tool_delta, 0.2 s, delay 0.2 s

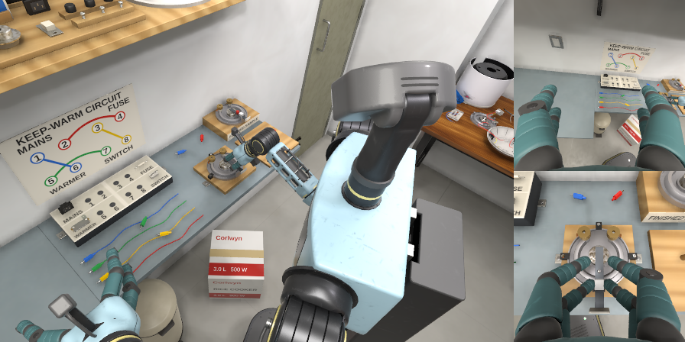R -14 887 836, -43 82 39, 66 -1 75, 22, tips 19 -19 131, 19 19 131, -19 13 129, -19 -13 129. L -208 489 182, -62 46 63, 66 -12 74, 112, tips 19 66 131, 19 -66 131, -19 -66 131, -19 66 131. Base. Camera 976, 6 75 66, 100 -8 0

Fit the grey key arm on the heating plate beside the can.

R499500503502498502501t500501500i500500500m500495498r500505498 L500500500500500500500 B500500500
